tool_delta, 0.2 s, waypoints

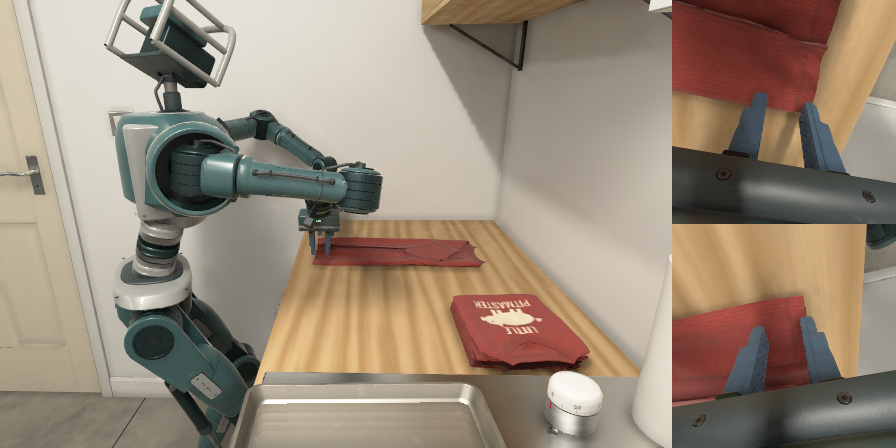R -50 455 1131, 0 98 18, -100 -1 5, 30. L -38 460 1298, 0 100 -4, -100 0 6, 30. Base. Camera 1329, 0 32 95, 100 1 0

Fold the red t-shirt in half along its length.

R501500506500500501500 L500502506500501501500 B500500500
